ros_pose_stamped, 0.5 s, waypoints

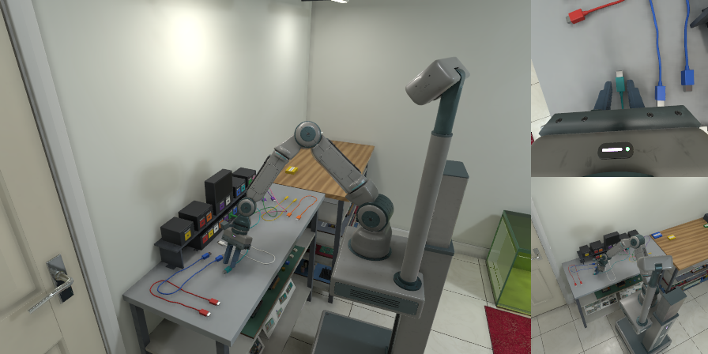R 549 250 35, 14 47 -87, 95 -32 -1, 26. Base. Camera 65 1116 848, 33 -85 -42, -93 -36 0
pose: {position: {x: 0.5490, y: 0.2496, z: 0.0351}, orientation: {x: -0.786, y: -0.565, z: -0.201, w: 0.153}}
gripper: {position: 0.0257}
base: {forward: 0.0000, left: 0.0000, turn_left: 0.000}

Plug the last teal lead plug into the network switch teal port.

pose: {position: {x: 0.5507, y: 0.2500, z: 0.0147}, orientation: {x: -0.785, y: -0.565, z: -0.203, w: 0.155}}
